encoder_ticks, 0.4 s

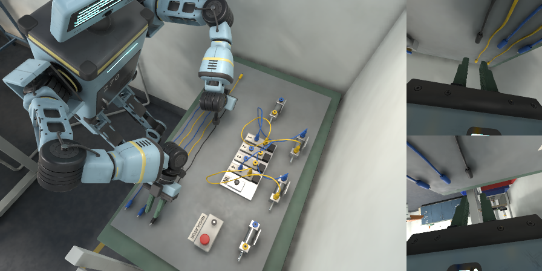R joints 135 33 -133 103 -102 99 -24, 498 -360 86, 1 -75 -66, 100 0 1, 23. L joints 130 10 -125 90 -88 105 -17, 501 194 85, 0 74 -67, -100 0 1, 23. Torso joints 406. Base. Camera 765 -467 939, -27 44 -86, 87 49 -1
3589,2423,536,3219,890,3179,1777,23,3525,2158,631,3069,1042,3241,1860,23,406,0,0,2048

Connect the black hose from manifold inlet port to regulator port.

3551,2417,530,3199,874,3161,1797,23,3495,2156,618,3059,1021,3220,1869,23,406,0,0,2048
